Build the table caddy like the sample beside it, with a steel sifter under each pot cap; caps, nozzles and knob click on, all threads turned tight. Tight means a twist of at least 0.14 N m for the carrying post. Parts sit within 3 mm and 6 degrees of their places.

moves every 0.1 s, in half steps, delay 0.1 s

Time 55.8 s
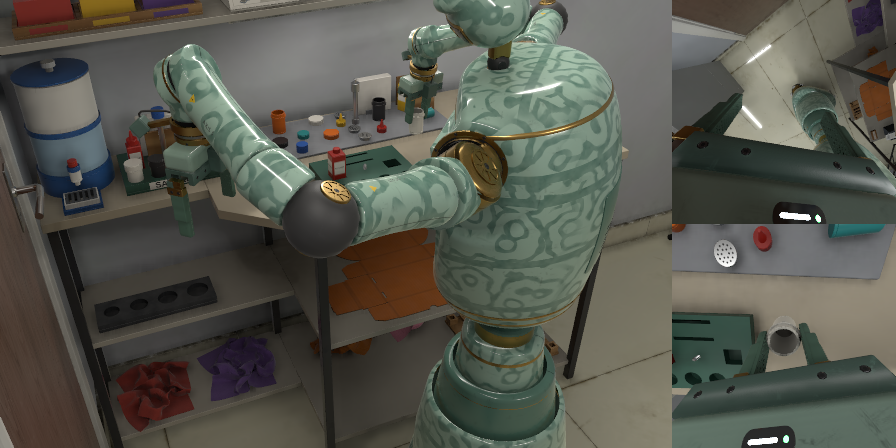C534 R545698665490598514581500559042e623633660 L447645473500600500539500592110e492614422

R446498404
R437498409500500500500
R430498416
R426498421e384538513
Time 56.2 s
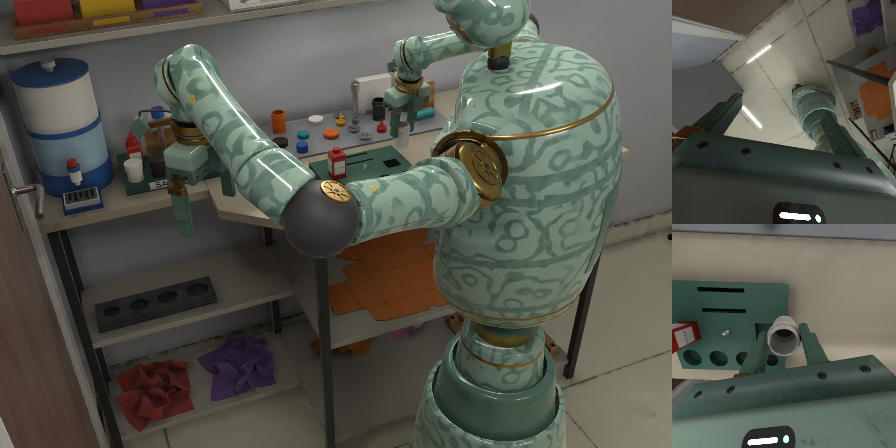C534 R533698644490598514581500559042e609641665 L447645473500600500539500592110e492614422

R422498423e374530502
R421498424e376522494
R422500423501498502500
R422504423
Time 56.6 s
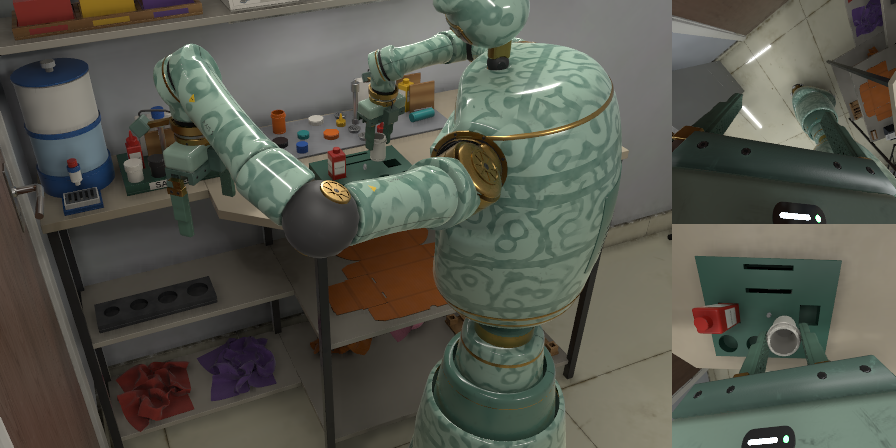C534 R517698628490599514581500559042e583648665 L447645473500600500539500592110e492614422

R423508425
R426512426
R439516439
R458520458
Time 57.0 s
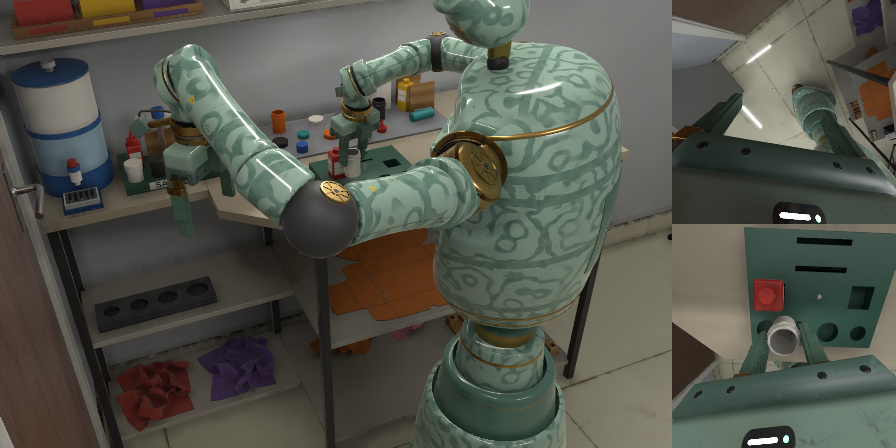C534 R501700612490599514580499559042e559650658 L447645473500600500539500592110e492615422

R479518478
R492508491
hold
hold
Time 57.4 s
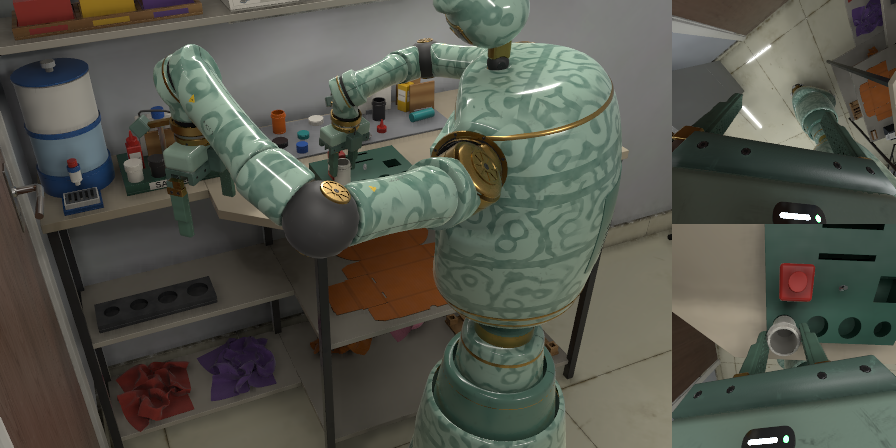C534 R497703607490599514580500559042e552653654 L447645473500600500539500592110e492615422

hold
R501502502493500497500
R499506503486500492500
R498508501481500488500
R498508501482502490500
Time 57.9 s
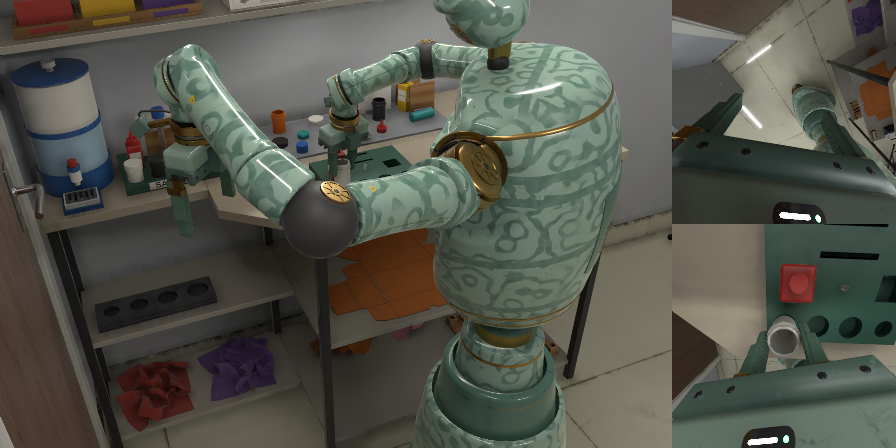C534 R497703608493599509580501559042e553654654 L447645473500600500539500592110e492615422

R500508500489502493500
R501510502496500498500
hold
R499504503
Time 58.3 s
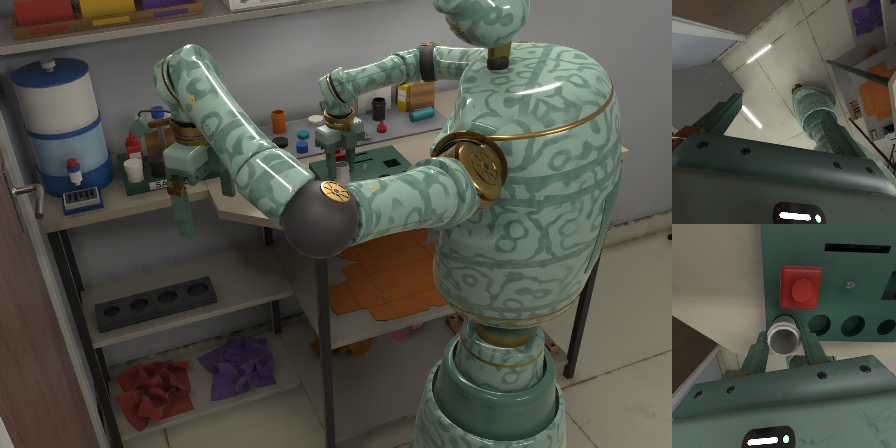C534 R496705608498600501581501559042e554655654 L447645473500600500539500592110e492615422

R498502504502500503500
R499502503505500504500
R502502499511500507500
R504502495515500509500
